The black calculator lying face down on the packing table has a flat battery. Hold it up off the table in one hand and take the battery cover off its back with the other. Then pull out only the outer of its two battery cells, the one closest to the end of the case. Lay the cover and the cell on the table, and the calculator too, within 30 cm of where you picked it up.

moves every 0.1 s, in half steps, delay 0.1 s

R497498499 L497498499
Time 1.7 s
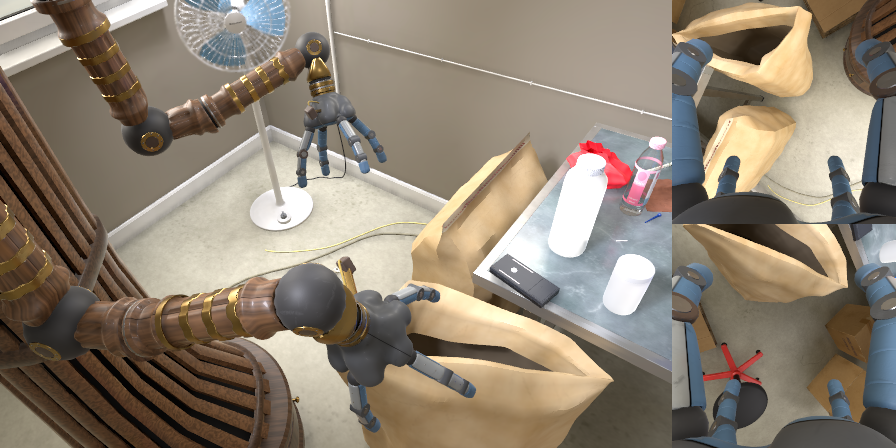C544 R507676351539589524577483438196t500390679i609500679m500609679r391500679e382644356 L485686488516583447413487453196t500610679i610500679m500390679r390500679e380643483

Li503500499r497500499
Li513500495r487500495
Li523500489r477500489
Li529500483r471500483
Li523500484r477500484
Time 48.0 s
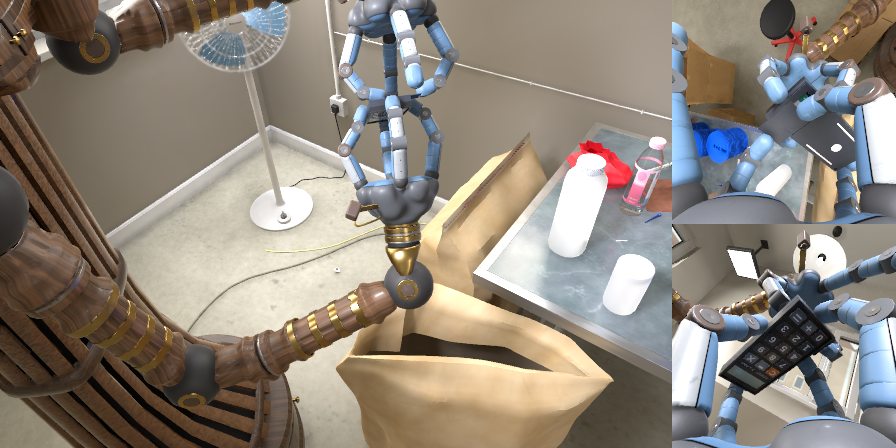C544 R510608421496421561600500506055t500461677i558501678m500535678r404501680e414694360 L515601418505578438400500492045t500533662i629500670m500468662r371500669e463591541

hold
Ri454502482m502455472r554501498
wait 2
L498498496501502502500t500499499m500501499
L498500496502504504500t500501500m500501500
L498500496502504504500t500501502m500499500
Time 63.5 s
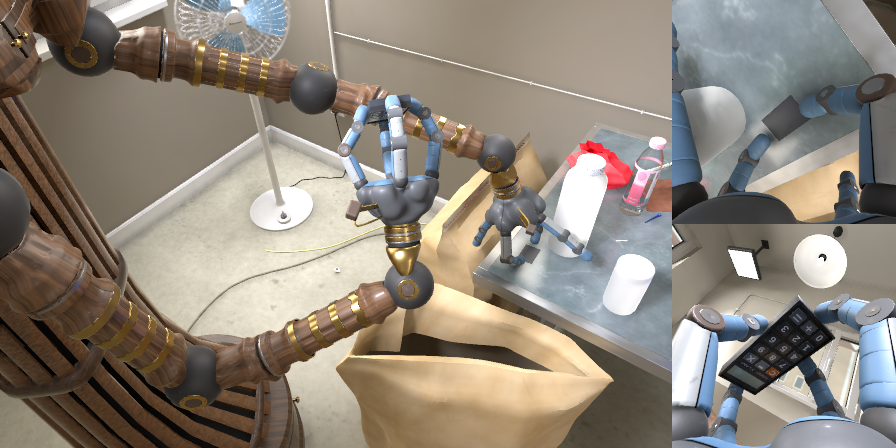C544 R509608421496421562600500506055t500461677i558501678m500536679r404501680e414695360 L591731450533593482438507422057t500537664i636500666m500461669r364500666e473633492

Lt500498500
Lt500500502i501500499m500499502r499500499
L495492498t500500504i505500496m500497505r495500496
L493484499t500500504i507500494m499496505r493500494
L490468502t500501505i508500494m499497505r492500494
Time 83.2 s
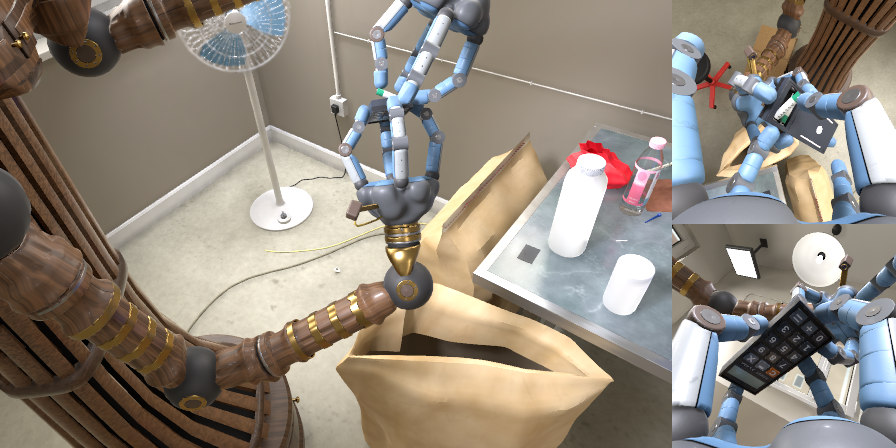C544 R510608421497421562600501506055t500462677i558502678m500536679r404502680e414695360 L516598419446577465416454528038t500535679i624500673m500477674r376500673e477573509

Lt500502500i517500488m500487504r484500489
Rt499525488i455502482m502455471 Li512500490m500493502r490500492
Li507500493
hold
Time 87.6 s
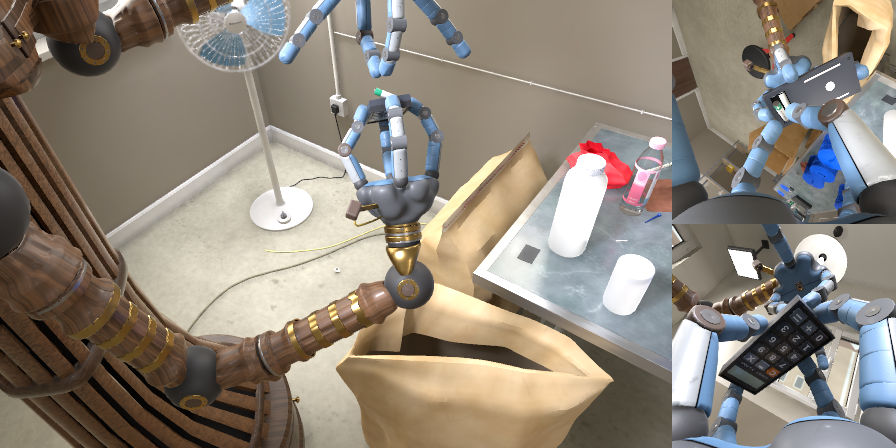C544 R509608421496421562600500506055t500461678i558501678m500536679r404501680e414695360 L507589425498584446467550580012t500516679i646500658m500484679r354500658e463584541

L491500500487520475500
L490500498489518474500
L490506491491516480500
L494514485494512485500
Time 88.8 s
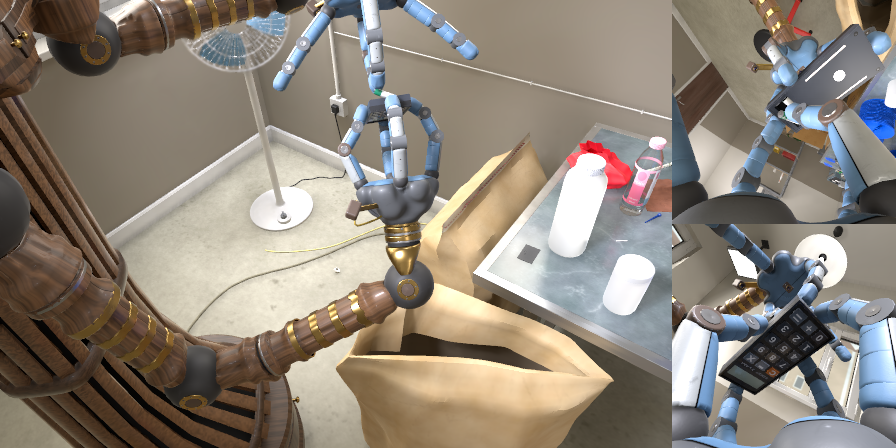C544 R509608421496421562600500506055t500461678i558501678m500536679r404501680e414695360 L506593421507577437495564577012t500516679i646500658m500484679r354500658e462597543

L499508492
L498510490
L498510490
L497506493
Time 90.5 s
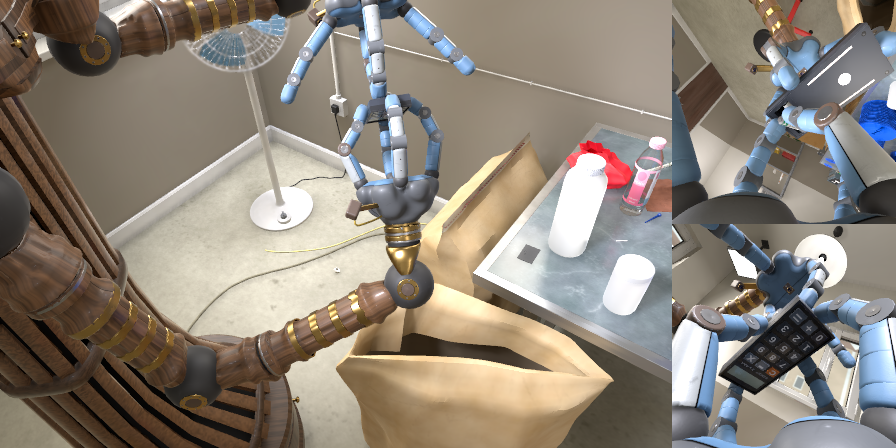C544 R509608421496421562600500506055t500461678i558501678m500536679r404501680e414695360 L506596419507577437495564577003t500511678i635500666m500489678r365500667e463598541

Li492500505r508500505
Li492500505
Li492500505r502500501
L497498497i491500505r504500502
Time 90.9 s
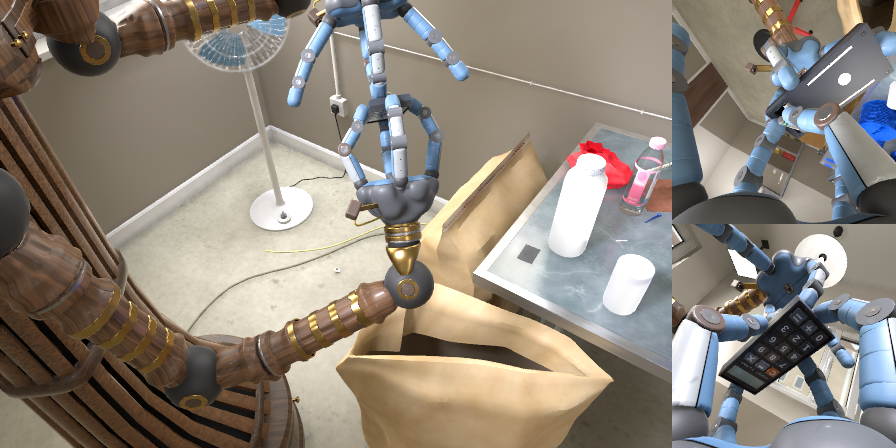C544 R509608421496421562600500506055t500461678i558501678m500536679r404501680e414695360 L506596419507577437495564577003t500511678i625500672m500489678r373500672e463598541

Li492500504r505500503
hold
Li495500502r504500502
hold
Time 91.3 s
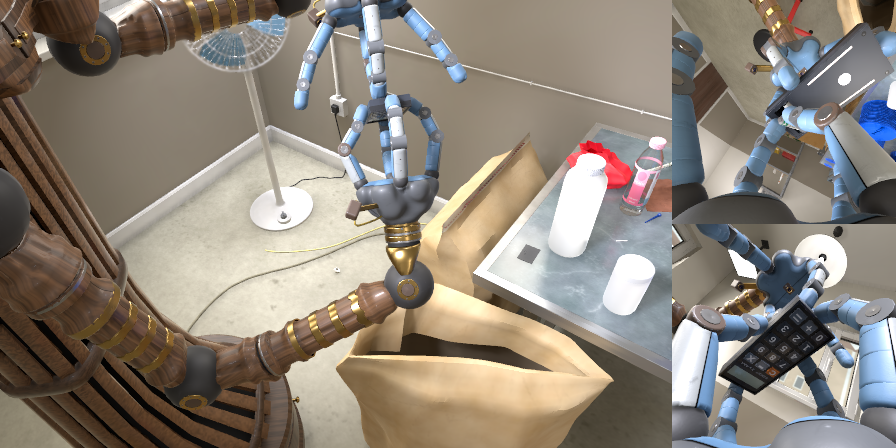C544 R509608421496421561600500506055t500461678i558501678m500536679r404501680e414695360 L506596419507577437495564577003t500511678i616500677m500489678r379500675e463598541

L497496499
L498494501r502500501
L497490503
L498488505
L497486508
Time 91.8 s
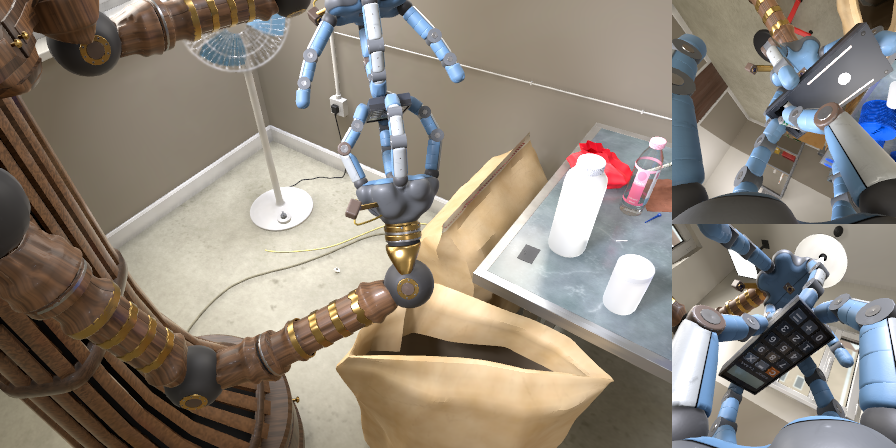C544 R509607422496421562600500506055t500461678i559501678m500536679r404501680e414695360 L506595419507577437495564577003t500511678i615500677m500489678r380500676e463598542

L497484508
L497484508e495492509
L497486508
hold
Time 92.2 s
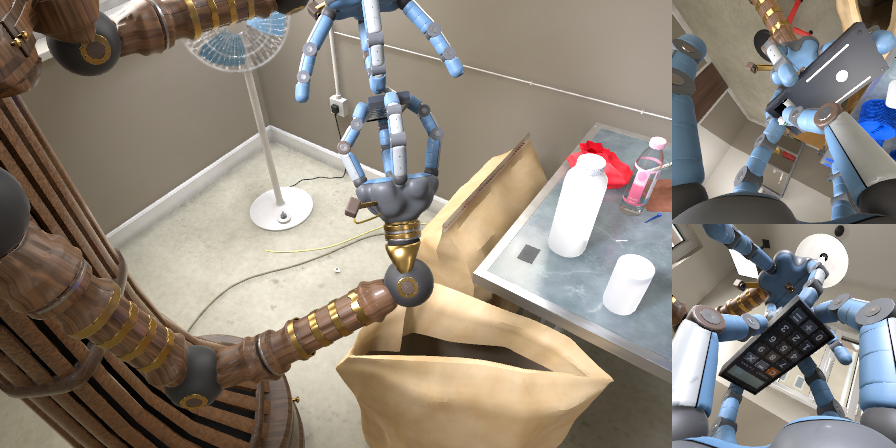C544 R509607422496422562600499506055t500461678i559501678m500535679r404501680e414695360 L506594421506577437495564577003t500511678i615500677m500489678r381500676e462596543

hold
L498492501
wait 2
L495490504
L493488505
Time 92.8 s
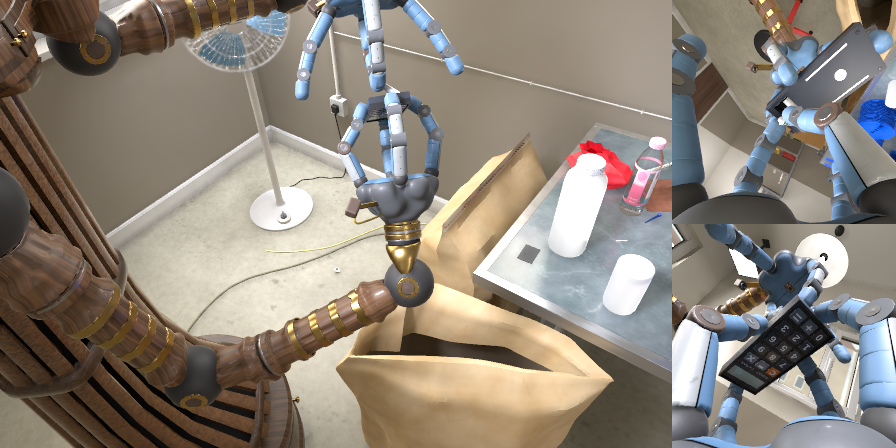C544 R509607422496422562600500506055t500461678i559501678m500535679r404501680e414695360 L506593421506577437495564577003t500511678i615500677m500489678r381500676e462596543

L493484510
L494480511
L495478513
L493478514
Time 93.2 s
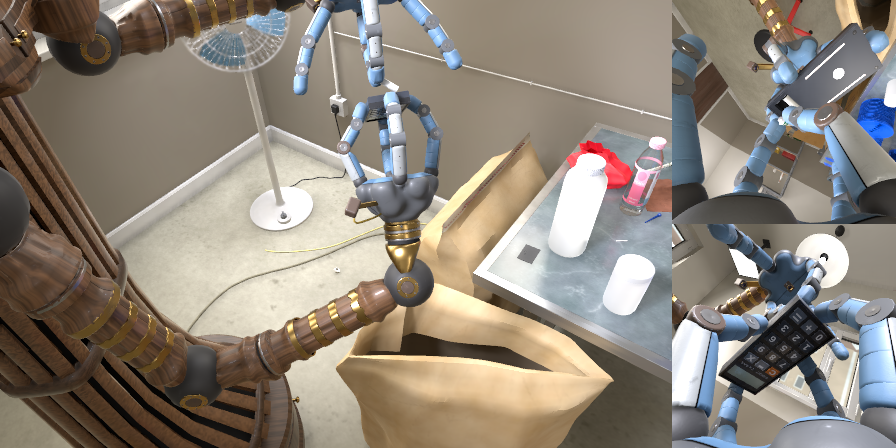C544 R509607422496422562600499506055t500461678i559501678m500535679r404501680e414695360 L505591423506577437495564577003t500511678i615500677m500489678r381500676e461595544

L493476514
L496476515
L496476515
L495482513
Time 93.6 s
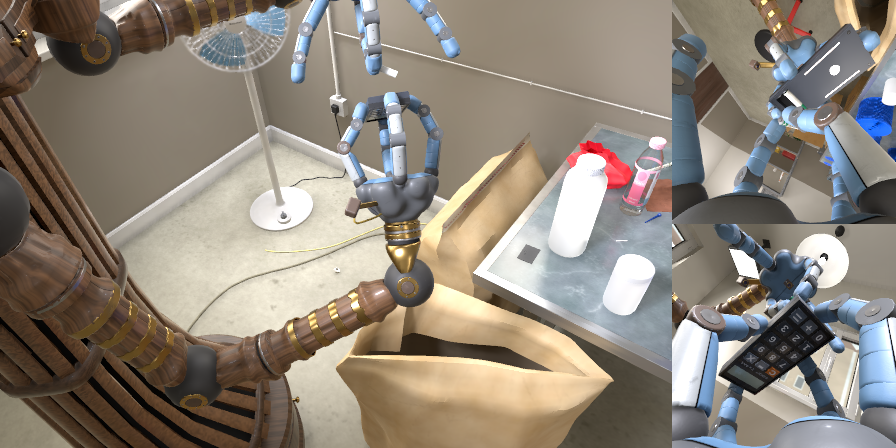C544 R509608421496422562600500506055t500461678i559501678m500535679r404501680e414695360 L505587426507577437495564577003t500511678i615500677m500489678r381500676e460593545

L496484511
L496484511
L497486508
L497490503
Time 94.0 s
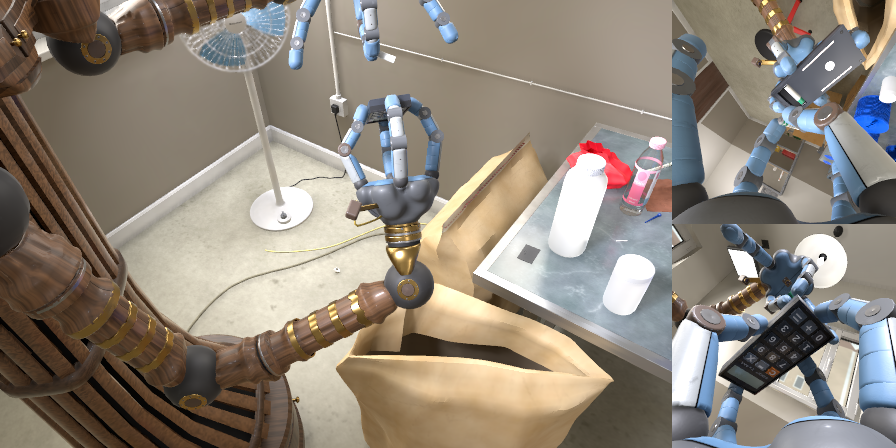C544 R509608421496421562600500506055t500461678i559501678m500535679r404501680e414695360 L505583429507577437495564577003t500511678i615500677m500489678r381500676e460591546

hold
L497498499
Rt499526487i455504483r553501498
hold
L497498499
L502498510505504496500e496490506
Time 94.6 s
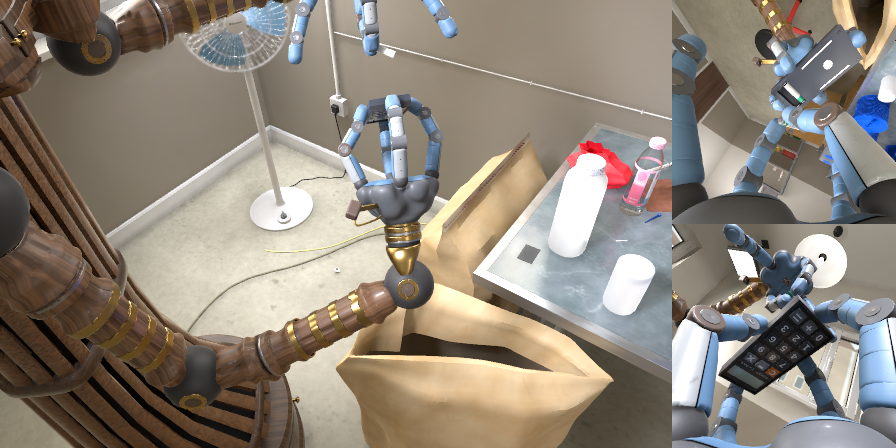C544 R509608421496421562600500506055t500461678i559501678m500535679r404501680e414695360 L505583430507577437495564577003t500511678i615500677m500489678r381500676e460591546

L510498524511508491500
L523510538517510488500
L536526548520512485500
L546546550521510484500
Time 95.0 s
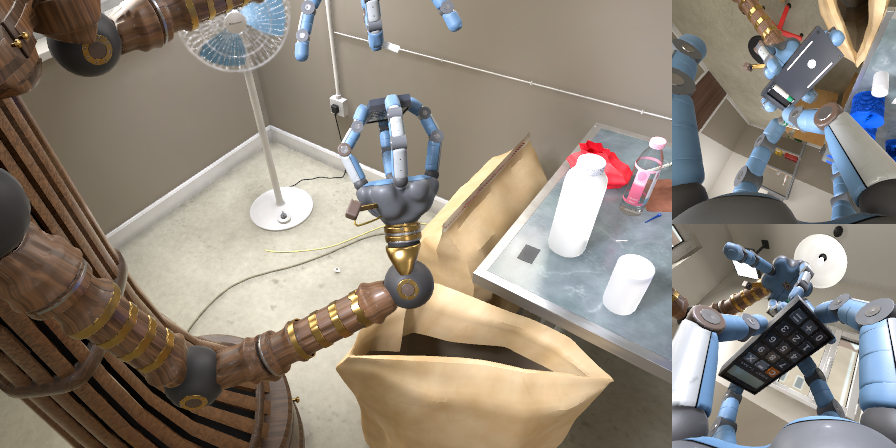C544 R509608421496421562600500506055t500461678i559501678m500535679r404501680e414695360 L509585437508582443504557582003t500511678i615500677m500489678r381500676e458588548

L552562545520510485500e492512508
L553574540517508488500
L550578535515508489500
L550580530514506487500
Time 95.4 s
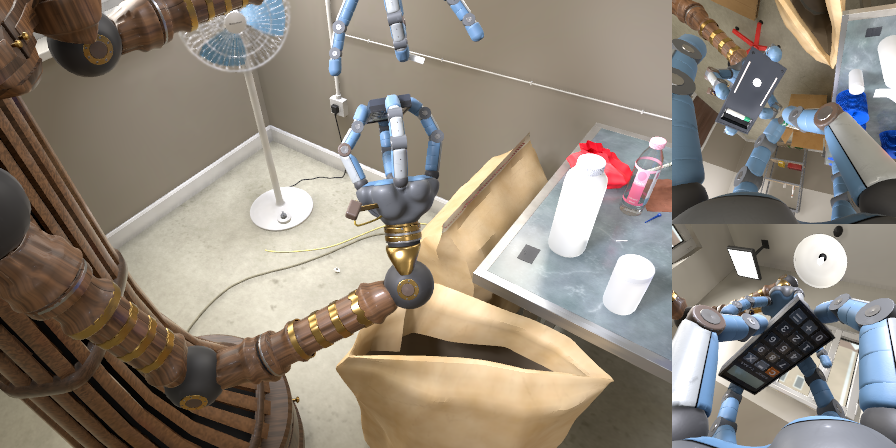C544 R509608421496421562600500506055t500461678i559501678m500535679r404501680e414695360 L521599447513588453516545588003t500511678i615500677m500489678r381500676e457593549

L550580528514506487500e496530502
L549582527513506490500e497530499
L546584526511504491500e500530496
L545588522511504491500e498534496
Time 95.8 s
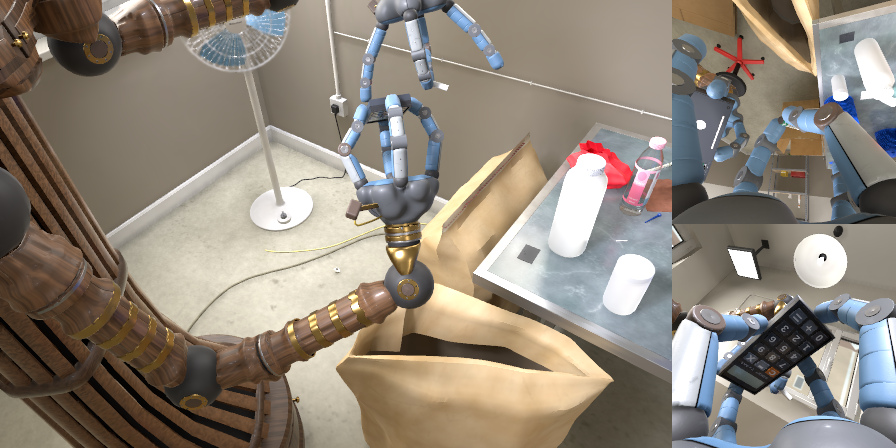C544 R509608421496421562600500506055t500461678i559501678m500535679r404501680e414695360 L532617454517590461524535591003t500511678i615500677m500489678r381500676e456600550

L546588521511506491500e501532493
L544588520511506491500
L540588517513504490500
L540590515513504490500
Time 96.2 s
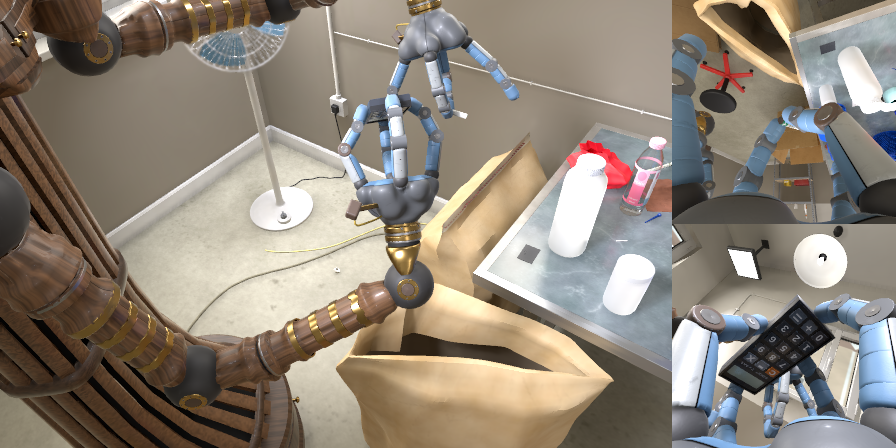C544 R510608421496421562600500506055t500461678i559501678m500535679r404501680e414695360 L543637459520592467530526592003t500511678i615500677m500489678r381500676e456608549

L538592512511506491500e501532488
L536592513510506489500
L535592511510504489500
L532594508511504491500
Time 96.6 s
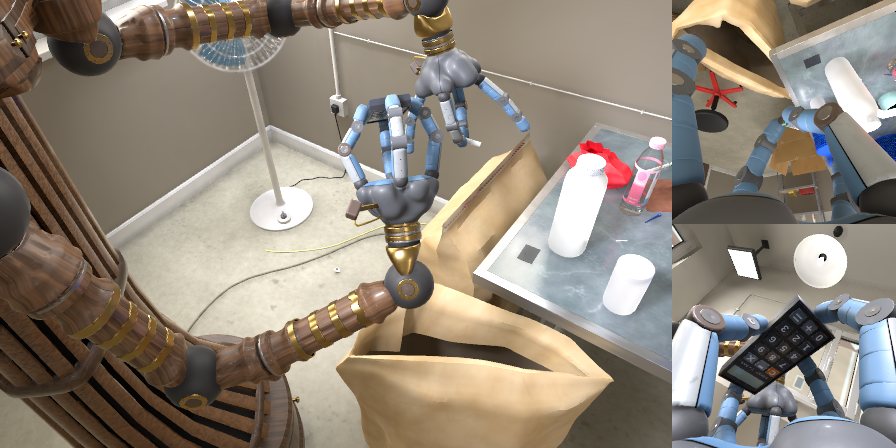C544 R509608421496421562600500506055t500461678i559501678m500535679r404501680e414695360 L552658463525593474536516592003t500511678i615500677m500489678r381500676e455616546

L528596505513506490500e503534481
L525598502512506488500e503534481
L525598498512506488500e503538477
L529596492509506492500e510536467
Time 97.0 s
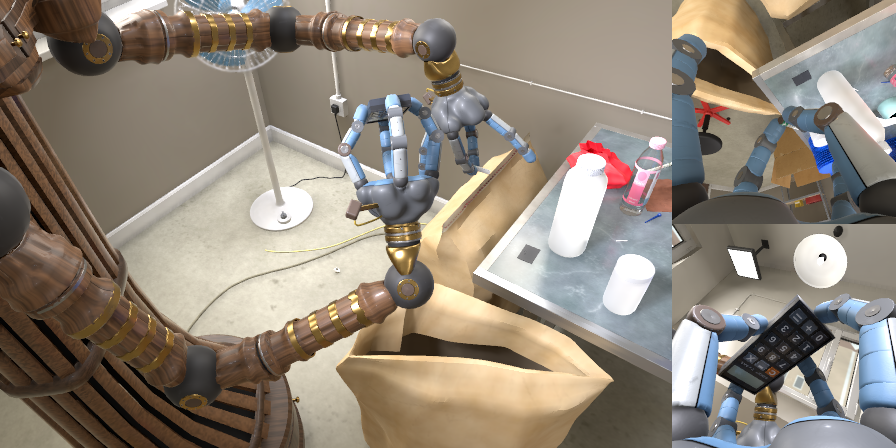C544 R509608421496421562600500506055t500461678i559501678m500535679r404501680e414695360 L559680465530593481541505591003t500511678i615500677m500489678r381500676e456623543

L535592485506504493500
L541588478505500496500
L545586474
L545582474
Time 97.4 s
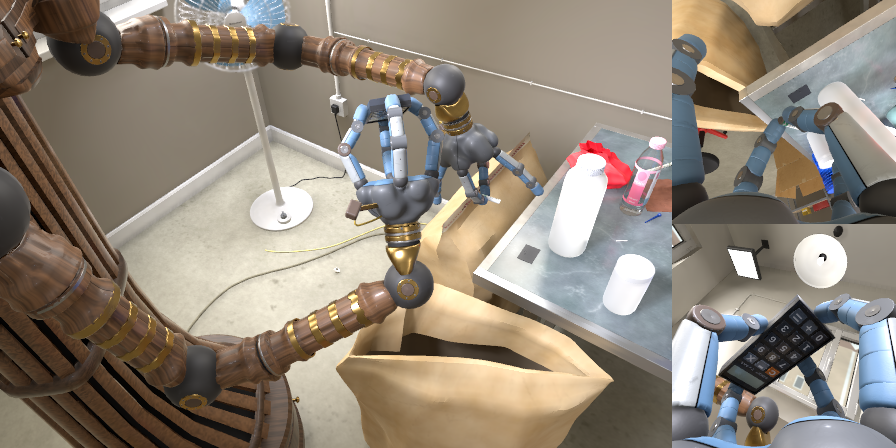C544 R509608421496421562600500506055t500461678i559501678m500535679r404501680e414695360 L567700462533593484544500590003t500511678i615500677m500489678r381500676e460630532

L542578475
L532570479e520520441
L525564482e514516448
L517552488
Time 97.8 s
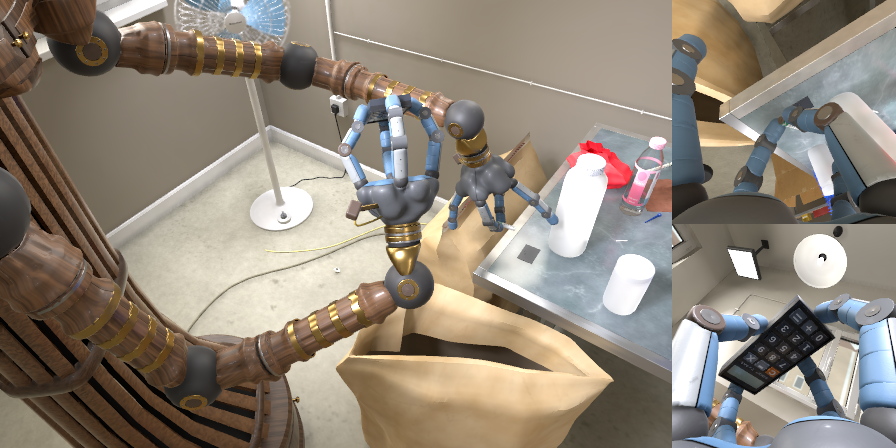C544 R510608421496421561600500506055t500461678i559501678m500535679r404501680e414695360 L576717458533593485543500590003t500511678i615500677m500489678r381500676e464635520

L511544491
L506534493
L502524495
L498514496499500498500
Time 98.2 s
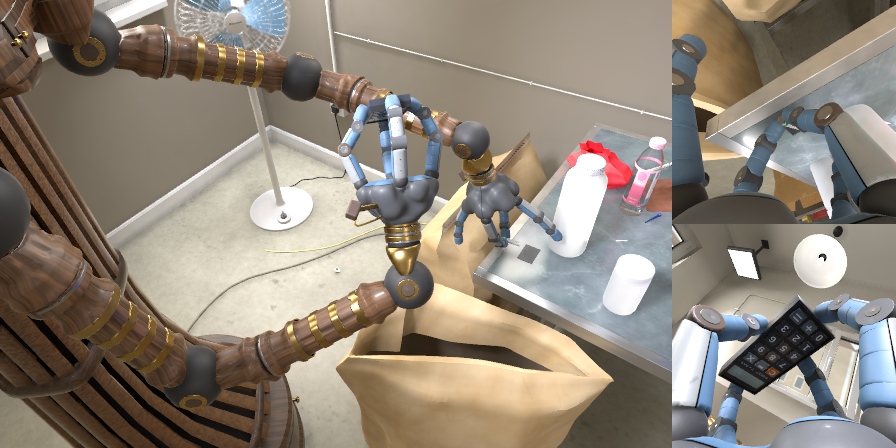C544 R509608421496421562600500506055t500461678i559501678m500535679r404501680e414695360 L578727457533593484543500590003t500511678i615500677m500489678r381500676e464638515

L497508499m501540467r501500500
hold
hold
Rt499527487i455503483m501456473r553503498 L497500499500508500500r503500501
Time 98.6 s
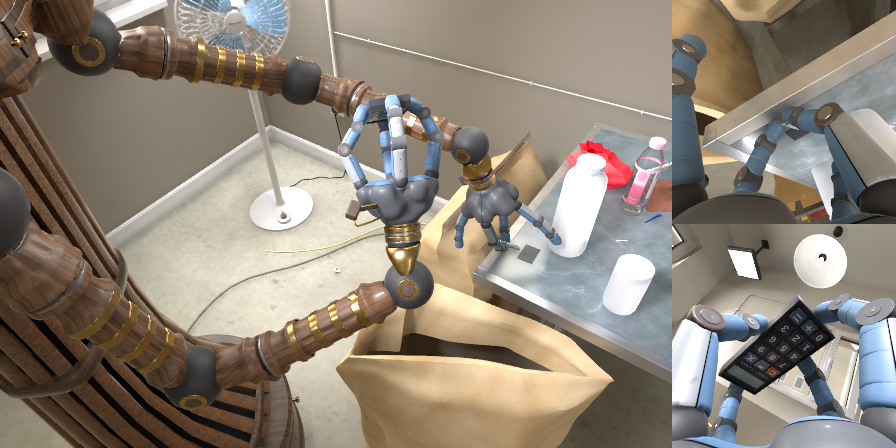C544 R509608421496421562600500506055t500461678i559501678m500535679r404501680e414695360 L579729457533593484543500590003t500511678i615500677m500489678r382500676e464639514

L497500499500516500500
hold
L499500498500504500500
hold
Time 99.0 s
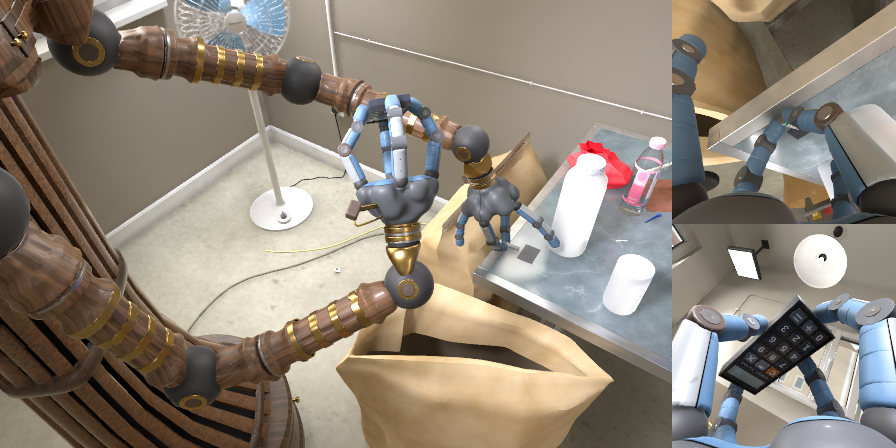C544 R509608421496421562600500506055t500461678i559501678m500536679r404501680e414695360 L579729457532593482550500587003t500511678i615500677m500489678r384500677e464639514

hold
Lt500477485m501531477
Lt500492495m500512493
Lt500501500m500499500
Lt500501500m500499500
Lt500502500m500498500
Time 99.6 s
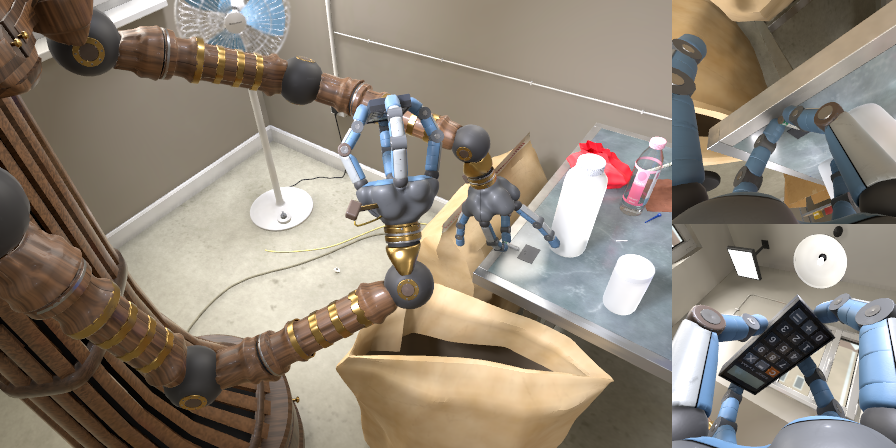C544 R509608421496421562600500506055t500461678i559501678m500536679r404501680e414695360 L579729456532593482550500587006t500512678i615500677m500487678r384500677e464639514

Lt500502500m500498500
Lt500505500i506500497m500496500r494500497
Lt500506500i518500491m500494500r484500491
Lt500507501i520500489m500494501r480500488
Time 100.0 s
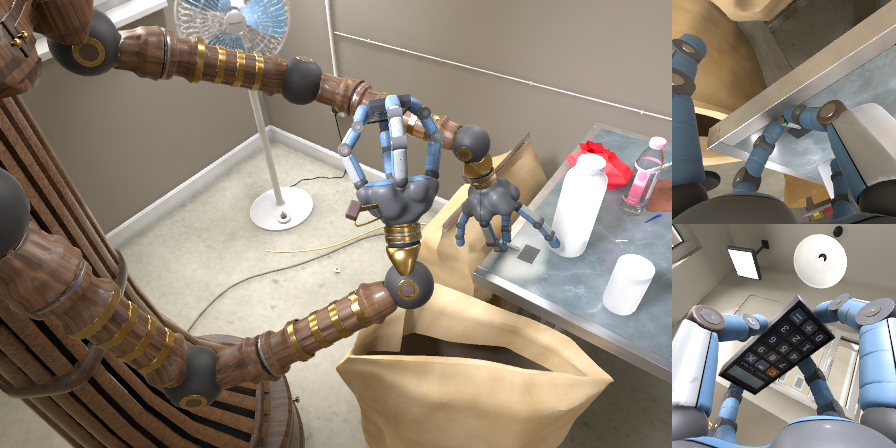C544 R509608421496421562600500506055t500461678i559501678m500536679r404501680e414695360 L579729456532593482550500587010t500515678i618500676m500485678r382500676e464639514

Lt500506501i519500488m500494501r480500488
Lt500505502i513500490r484500489
Lt500499500i511500491m500502499r490500492
Lt500492497i502500499m500513494r498500498
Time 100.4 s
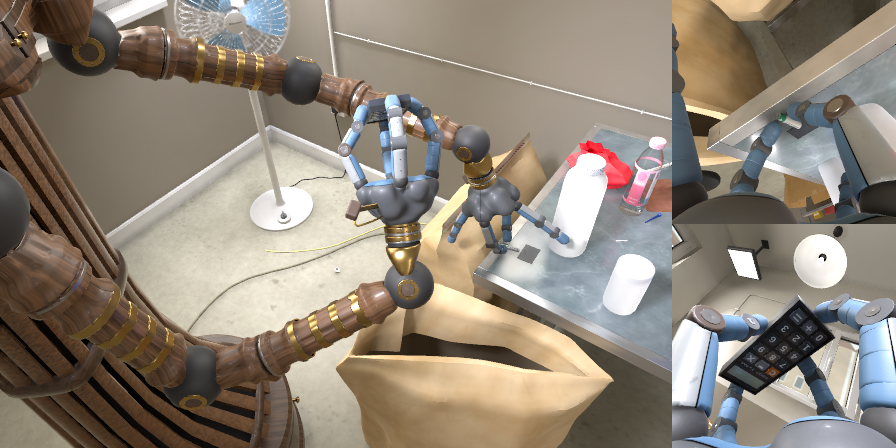C544 R509608421496421562600500506055t500461678i559501678m500536679r404501680e414695360 L579729456532593482550500587019t500519678i640500662m500481678r358500661e464639514

Lt500484491i493500505m500524486r503500503
L497500499t500481488i492500506m500528481r505500504
Lt500507504i504500496m500490506r495500496
Lt500512507i508500494m500485508r493500494
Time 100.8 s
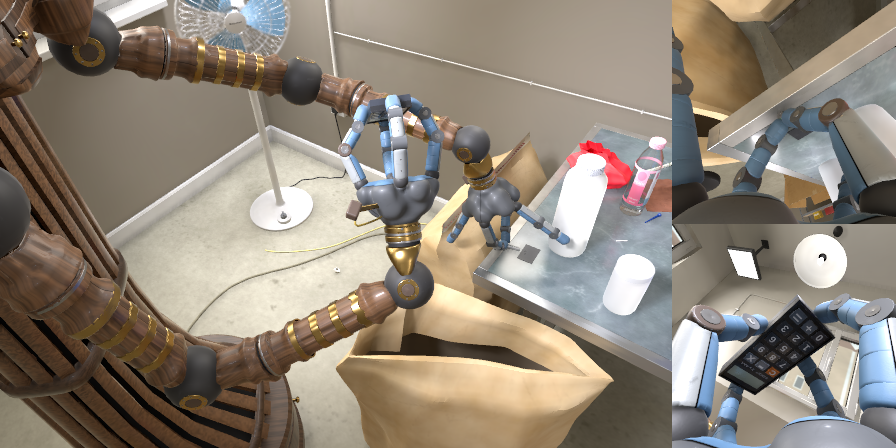C544 R510608421496421562600500506055t500461678i559501678m500536679r404501680e414695360 L579729456532593482550500587000t500508672i633500668m500493672r362500665e464639514

Lt500515509i510500492m500483509
Lt500510505m500491504r496500496
Lt500508504i505500495
hold
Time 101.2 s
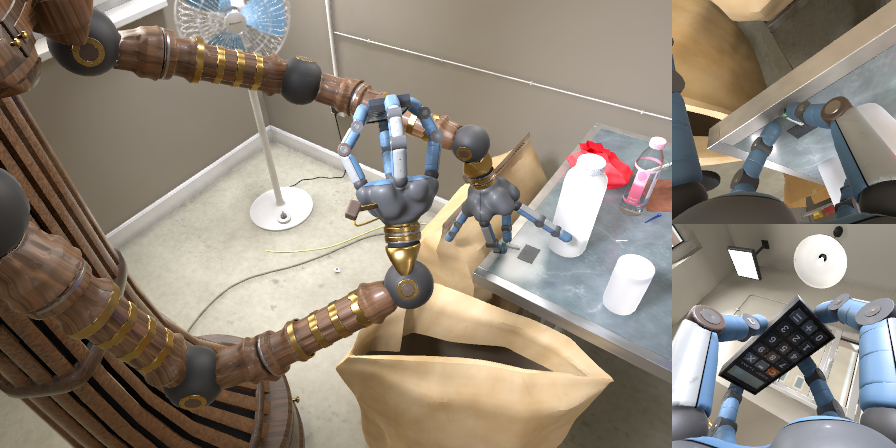C544 R509608421496421562600500506055t500461678i559501678m500536679r404501680e414695360 L579728456532593482550500587019t500519679i642500661m500480679r356500659e464639514

Li503500497r496500496
Lm501499501r497500497
Lm501500500
L498502501t500508502m501497500
R497498499501498502500 L498498501t500515502m501491500r497500497
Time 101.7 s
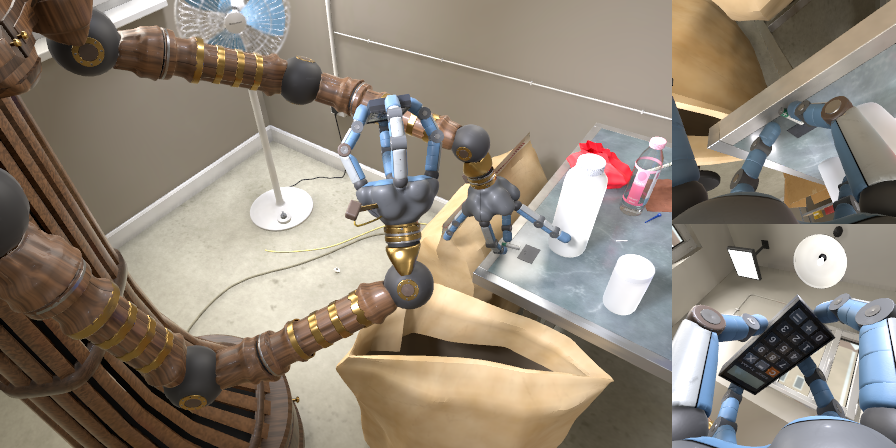C544 R509608421496421562600500506055t500461678i559501678m500536679r404501680e414695360 L579728456532593482550500587021t500520679i646500658m500480679r358500662e464639514

R498498501500494504500 L498490501t500522501m500485500
R498498501500490509500 L495476502t500526499m500483500r497500497
R500498500500488511500 L490462502t500518498m499483500r497500497
R498498501500488511500 L477448503t500511498m500483500r497500497e498482529
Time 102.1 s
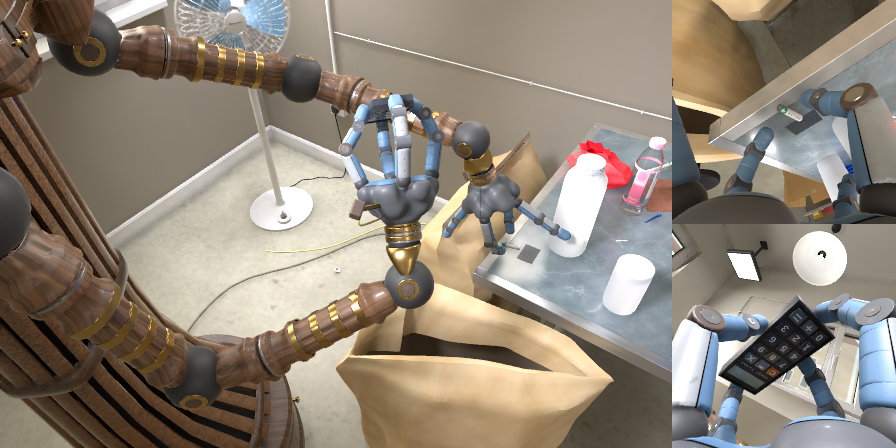C544 R510608421497421561599506513055t500461678i559501678m500536679r404501680e414695360 L578724457532593482550500587065t500547679i646500658m500463679r360500663e464638517

R500498500500486511500 L466436508t500505500m500485500r497500497e490478546
R500498500499486512500 L455422511t500502500m500490500r497500497e485478555
R500498500499488512500 L448414512r497500497e481478556
R500498500500488511500 L448408512498502501500r496500496e479474557
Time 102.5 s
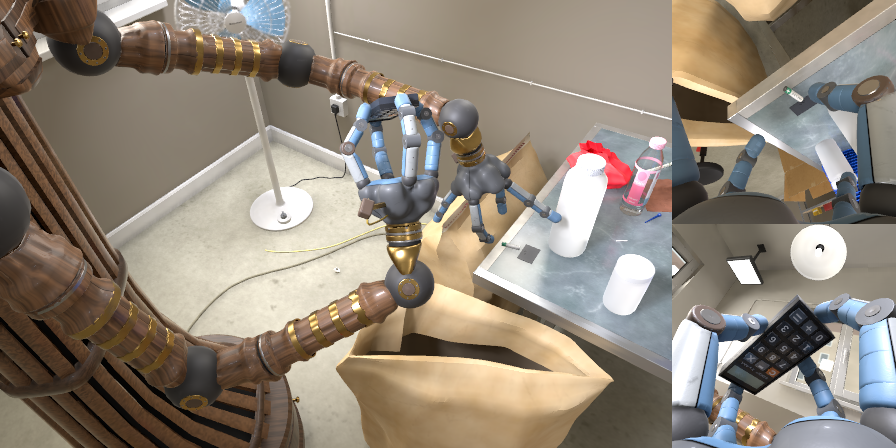C544 R510608422497421561596514523055t500461678i559501678m500536679r404501680e414695360 L569708459533593482550499587083t500552679i646500658m500449679r363500665e460633530

R500498500500486511500 L450406511496502500500e481472552
R500498500500486511500 L459404507493500499500r494500495e483474545
R499498498500488511500 L469400503491500500500e486474537
R499500498499488512500 L473398499487502499500e489474531
